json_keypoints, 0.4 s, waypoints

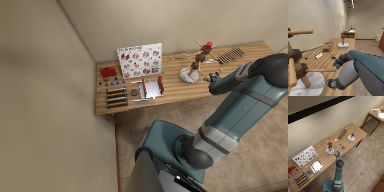R 657 -59 1062, 56 43 -71, 61 -79 0, 45, tips 15 17 124, 24 77 126, 6 77 125. Base. Camera -5 200 1737, 38 19 -90, 45 -89 0
{"arm": {"points": [590.5, -110.7, 1147.2, 637.3, -33.2, 1061.9, 677.5, -84.9, 1062.2], "thumb": [15.4, 16.7, 123.9], "index": [23.5, 77.1, 125.5], "middle": [6.4, 77.2, 125.4]}, "base": [0.0, 0.0, 0.000]}

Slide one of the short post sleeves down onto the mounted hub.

{"arm": {"points": [527.0, 13.3, 1138.8, 553.4, 99.3, 1052.8, 604.9, 58.3, 1052.8], "thumb": [15.3, 16.5, 123.9], "middle": [6.3, 77.8, 125.2]}}
